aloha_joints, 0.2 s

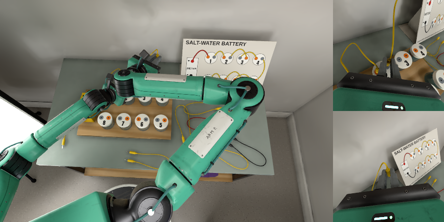R joints 104 70 -108 128 -151 107 107, 553 -476 338, 53 -74 -42, -82 -58 -1, 11. L joints 59 -10 -77 71 -137 46 15, 586 -338 131, 33 -70 -64, -90 -43 0, 11. Torso joints 641. Base. Camera 66 -291 1062, 34 -16 -93, -42 -91 1
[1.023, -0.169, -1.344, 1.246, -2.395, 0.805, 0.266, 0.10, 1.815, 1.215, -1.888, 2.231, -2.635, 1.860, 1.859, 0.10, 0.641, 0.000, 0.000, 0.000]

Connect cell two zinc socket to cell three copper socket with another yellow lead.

[1.012, -0.169, -1.350, 1.234, -2.399, 0.790, 0.260, 0.00, 1.815, 1.215, -1.888, 2.231, -2.636, 1.860, 1.860, 0.00, 0.641, 0.000, 0.000, 0.000]
